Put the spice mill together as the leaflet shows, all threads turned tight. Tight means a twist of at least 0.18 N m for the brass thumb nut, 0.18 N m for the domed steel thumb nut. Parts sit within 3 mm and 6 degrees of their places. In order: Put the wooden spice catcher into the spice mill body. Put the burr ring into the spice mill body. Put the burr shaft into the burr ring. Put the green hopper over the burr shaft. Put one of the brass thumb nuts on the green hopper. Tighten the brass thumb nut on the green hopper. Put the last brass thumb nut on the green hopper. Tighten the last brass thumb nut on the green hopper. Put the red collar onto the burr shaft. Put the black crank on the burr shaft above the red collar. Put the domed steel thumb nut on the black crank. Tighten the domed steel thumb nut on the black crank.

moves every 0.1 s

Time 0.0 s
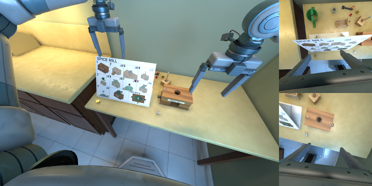C549 R577581320500600500599500483128e649527278 L461566376500600500599500483128e391512330

R500499499 L500499499
R500497499 L500497499
R500492499e499494501 L500492499e502494502
R499484499e499486501 L500484498e502486501
R499476499e499479502 L500475498e502479501
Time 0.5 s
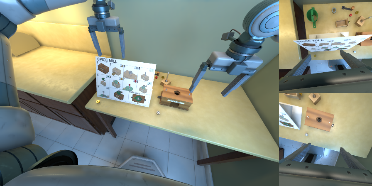C549 R577580320500600500599500483128e649526277 L461565376500600500599500483128e391512330

R499470498e499475502 L499470498e503475501
R500470498e499474502 L499470499e503474502
R500471499e499473501 L500471499e502474502
R500473499e499474502 L500473499e502474502
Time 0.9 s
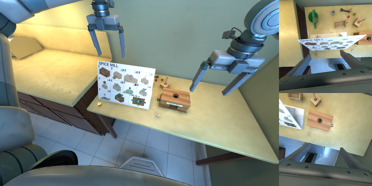C549 R577579320500600500599500483128e649526278 L461564376500600500599500483128e391512330

R500472499e499474502 L500472499e502474502
R499472499e499474502 L499472499e502473501
R499473499e499475501 L499473499e502475501
R499475499e499477501 L499475498e502477501
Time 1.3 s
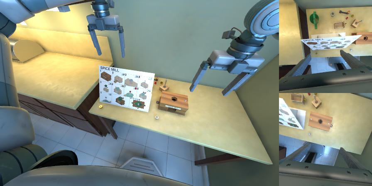C549 R577579320500600500599500483128e649526277 L461564376500600500599500483128e391511330

R500477498e500479501 L500477498e502479502
R500477499e500478501 L500477499e502478502
R500476499e500477501 L500476499e502477502
R500479499e500478502 L500479499e501478502
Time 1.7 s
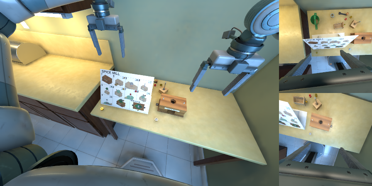C549 R577579320500600500599500483128e649526277 L461564376500600500599500483128e391511330

R499485498e500483502 L500485498e501483502
hold
hold
R500499500
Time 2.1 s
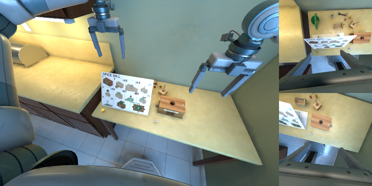C548 R577581320500600500599500483128e649526278 L461566376500600500599500483128e391512330

hold
L500498499
hold
R498500499500500500460
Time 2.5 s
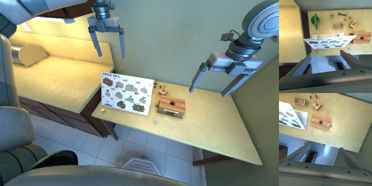C549 R577581320500600500599500483128e649526277 L461566376500600500599500483128e391512330

R490506503500500500460
R480515507500500500460
R468524513500500500460
R461530516501500500473
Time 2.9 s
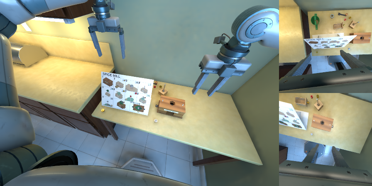C548 R572585323500600500598500483047e646528283 L461566376500600500599500483128e391512330

R456533518
R457532518e469511540
R463528515e471509534
R471522511
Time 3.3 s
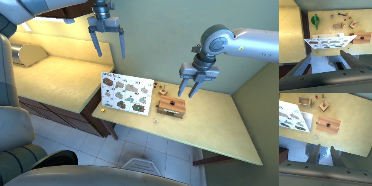C549 R558596329500600500598500483044e636531296 L461566376500600500599500483128e391512329

R483513506
R492505502
hold
hold
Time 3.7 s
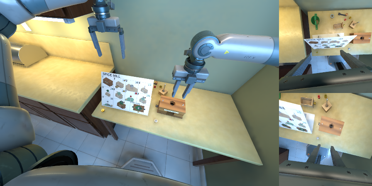C549 R553599331500600500598500483044e633532300 L461566376500600500599500483128e391512329

hold
hold
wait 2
R500498498
hold
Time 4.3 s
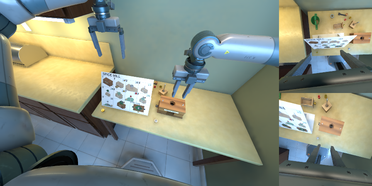C549 R553599331500600500598500483044e633532300 L461566376500600500599500483128e391512330

hold
R500499498
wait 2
B500501497
B501503487
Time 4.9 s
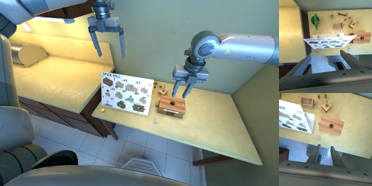C549 R553599331500600501598500483044e633532300 L461566376500600500599500483128e391512330

B502505472
B503508457
B503511444
B504513434
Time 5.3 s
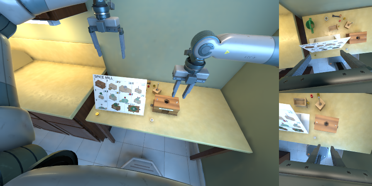C549 R553599331500600500598500483044e633532300 L461566376500600500599500483128e391512330

B505514428
B506514425
B506514424
B505514427
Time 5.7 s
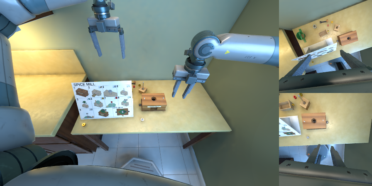C549 R553599331500600501598500483044e633532300 L461566376500600500599500483128e391512330

B504513433
B504511443
B503508455
B502506469
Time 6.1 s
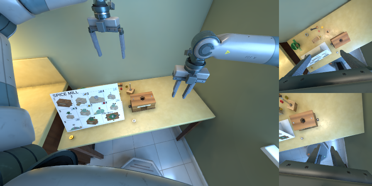C549 R553599330500600501598500483044e633532300 L461566376500600500599500483128e391512330

B501503484
hold
hold
hold
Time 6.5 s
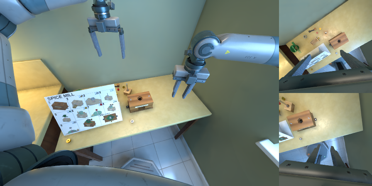C549 R553599330500600501598500483044e633532300 L461566376500600500599500483128e391512329

hold
L499508501500485500460
L497519503500469500460
L495530506500451500460
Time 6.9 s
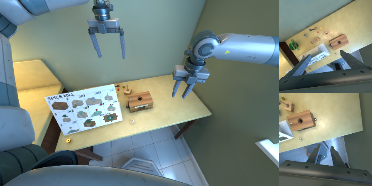C549 R553599331500600501598500483044e633532300 L461568377500600500600500497128e391513330

L493536507500441500500e498508502
L492540508500435500500e498508502
L492541508501433500460e499508503
L493541508501433500460e499510504
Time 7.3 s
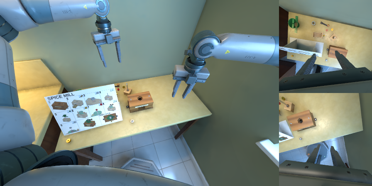C549 R553599331500600500598500483044e633532300 L459581380500600500577500564071e389515330

L493541508501433500473e500511505
L493541509500433500500e502512506
L493540509500433500500e503512506
L493540509500433500500e503512506
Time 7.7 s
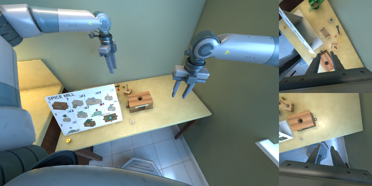C549 R553599331500600501598500483044e633532300 L456596383500600499509501600044e389519331

L493541508501433500500e503512506
L493540508501432500500e505512507
L493540508501432500500e506513508
L493540508501432500500e507513508
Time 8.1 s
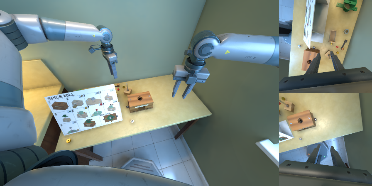C549 R553599330500600501598500483044e633532300 L454610386500600500435500576044e390523333

L493541509501433500500e508514509
L493541509501433500500e509514509
L494541508500433500500e507522510
L494540508500432500500e506527510
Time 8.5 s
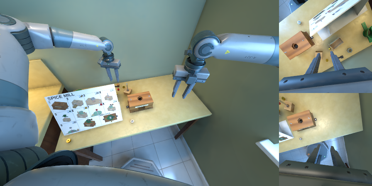C549 R553599330500600501598500483044e633532300 L451624390500600500400500507044e392527335

L493541508500432500500e505528509
L492541509501432500500
L493540509501433501500e506530508
L493540508501433501500
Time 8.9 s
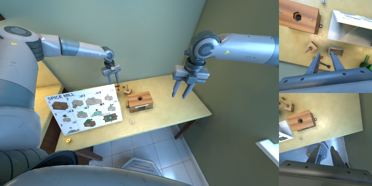C549 R553599330500600501598500483044e633532300 L449638393500600500425500434044e393536338

L493540508500433500500
L493541508501433500500
L493539509501434500500
L495534507501443500500
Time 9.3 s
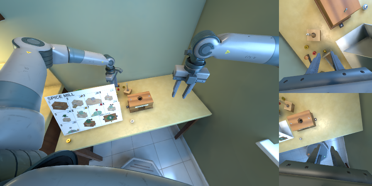C549 R553599330500600501598500483044e633532300 L447653396500600500494500400044e396545340

L496526505500454500500
L498516503500472500500
hold
L500501499501496500500
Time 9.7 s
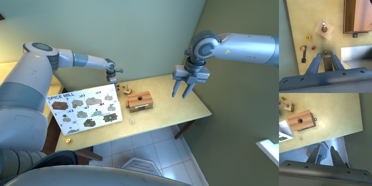C549 R553599330500600501598500483044e633532300 L445660398500600499535499406044e398549341

hold
hold
L500498499
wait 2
L501497498
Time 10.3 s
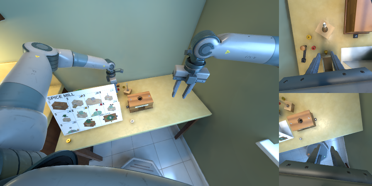C549 R553599330500600500598500483044e633532300 L445660398500600500536500407044e397549341

hold
hold
hold
hold
L500509499
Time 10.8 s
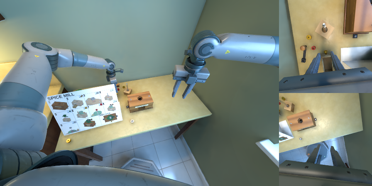C549 R553599330500600500598500483044e633532300 L446659398500600500536500407044e397549341

L500519498500501500500
L500527498
L500528498
L500526499
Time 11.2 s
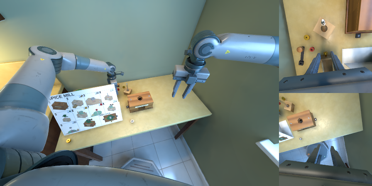C549 R553599330500600501598500483044e633532300 L446667398500600500535500406044e399554342

L500524498e512516505
L500516499
hold
hold
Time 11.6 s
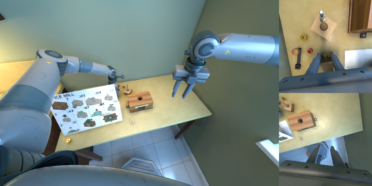C549 R553599330500600501598500483044e633532300 L446674398500600500535500406044e401557343

hold
L500498499500500500460
L500498499500500500460
L500498499500500500464
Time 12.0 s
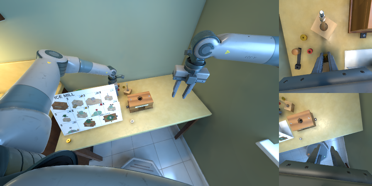C549 R553599330500600500598500483044e633532300 L446674398500600500535500406019e401557343

hold
L500496498
L501483498
L503466498500501500500
L509449496500504500500
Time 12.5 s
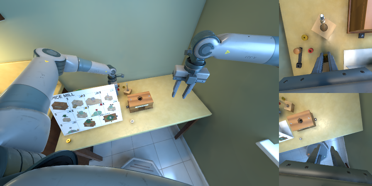C549 R553599330500600500598500483044e633532299 L446670397500600500535500406019e400554342

L517440493500509501500
L529442488500515501500
L542450484499522501500
L554466479499528500500
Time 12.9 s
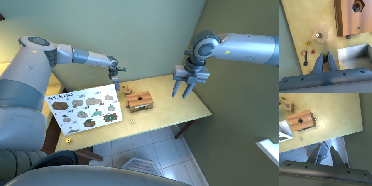C549 R553599330500600500598500483044e633532300 L454651395500600501520501402019e400543342

L562478477499532500500
L566487475500534500500e539493513
L566490474500534500500e545495514
L564491469500534500500e543496512
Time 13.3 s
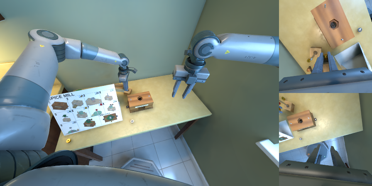C549 R553599330500600500598500483044e633532300 L475645387499600500481500402019e411539346

L559492463500533500500e538495509
L549493452500530499500
L538496442500526499500
L531497436499524500500
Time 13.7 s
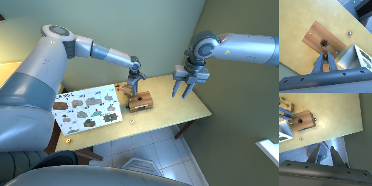C549 R553599330500600500598500483044e632532300 L493643372500600501448500415019e421536348

L528499433499523500500
L528499433499524500500
L528500433499524500500e530495503
L529501433499524500500
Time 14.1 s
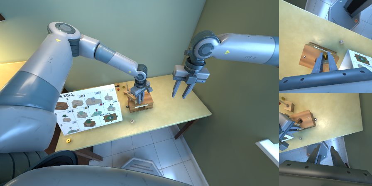C549 R553599330500600500598500483044e633532300 L503643350500600500426500433019e429534349

L528503434500523500500
L528507434500523500500
L526514437500522500500
L520528449499518500500e543523502
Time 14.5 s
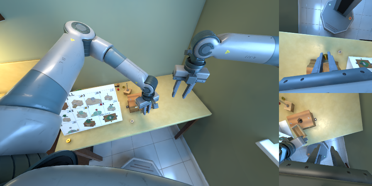C549 R553599331500600500598500483044e632532300 L513645328499600501410500455019e443535350

L514541464499512500500
L507551481
L502553493500503499500
L497545505e501536501
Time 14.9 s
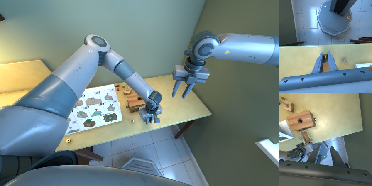C549 R553599331500600501598500483044e632532300 L517661319499600499406499465019e453548351

Re499502501 L495534512e497524500
L496519511
L497508507
hold
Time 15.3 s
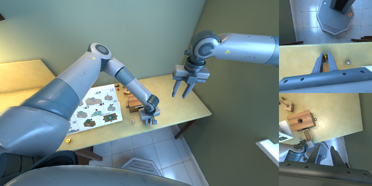C549 R553599330500600501598500483044e632532300 L516670322500600500406500466019e452554351

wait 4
L499499499
hold
hold
L498501502
L497502505
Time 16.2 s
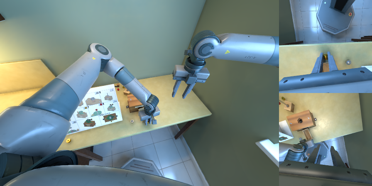C549 R553599331500600501598500483044e632532300 L515671323500600500406500466019e452554351

L497502507500501500500
L498501506
L500500504
L501499503
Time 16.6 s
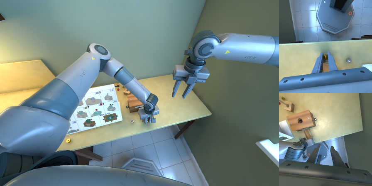C549 R553599331500600501598500483044e632532300 L515671325500600500406500467019e451554351

L499499503501502500500
L495499503501504500500
L494499503
L495499501500503500500
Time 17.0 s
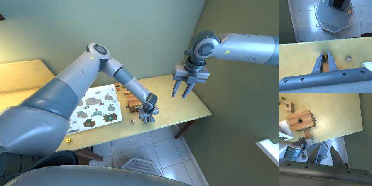C549 R553599331500600501598500483044e632532300 L514671327500600500405500470019e450554351

hold
L499499499
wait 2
L495499502500503500500
L491499506500505500500
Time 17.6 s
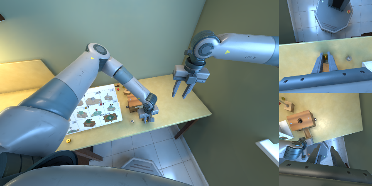C549 R553599331500600501598500483044e632532300 L514671327500600500404500471019e450554351

L487499517500506500500e479504501
L486499528e472507501
L486499537
L487499541
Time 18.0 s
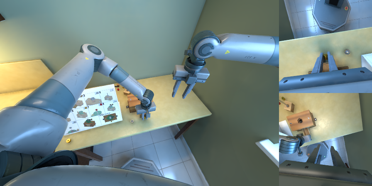C549 R553599331500600501598500483044e632532300 L510671335499600499403499476019e442555351

L489499538
L491499533
L494499524
L495499517
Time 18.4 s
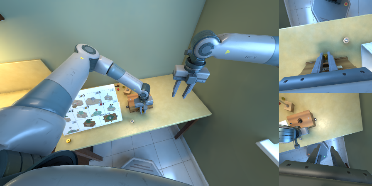C549 R553599330500600501598500483044e632532300 L507671347499600499403499477019e437555351

L497499509
hold
L499499500501500500500
hold
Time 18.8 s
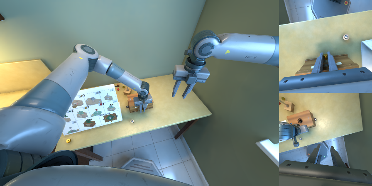C549 R553599330500600501598500483044e632532300 L506671349500600500403499476019e436555351

hold
hold
L500499499500500500540
L500499499500500500540
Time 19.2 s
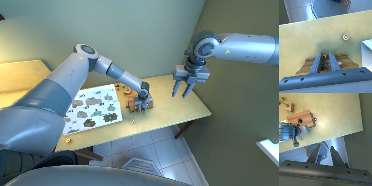C549 R553599330500600501598500483044e632532300 L506671349499600500403499476045e437555351

L500499499500500499537
hold
L499499499
hold
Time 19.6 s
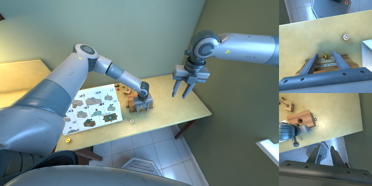C549 R553599330500600501598500483044e632532300 L506671349500600500403500476066e436555351

L500492497
L501480493e501486501
L501466491e499474500
L501457493
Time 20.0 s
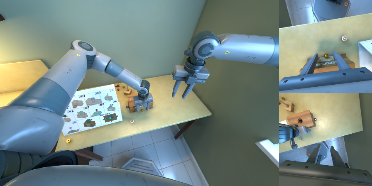C549 R553600330500600500598500483044e632533300 L507665347500600500403500476066e436552351

L497453499500503500500
L490452509500509501500
L479457523500517501500
L468467536499527500500
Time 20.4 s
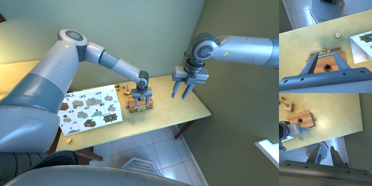C549 R553601331500600500598500483044e632533300 L503650352500600501401500489066e431541350

L459480546499534500500
L455490552500538500500
L454498553500540500500
L454503554500540500500
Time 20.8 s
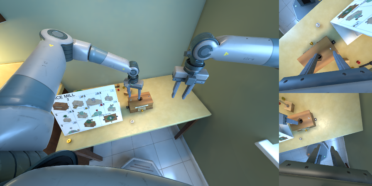C549 R553601330500600501598500483044e633533300 L488647369500600500405500532066e417540348

L454506553500541500500
L454508553501540500500
L454509553501540500500
L454511553501540500500
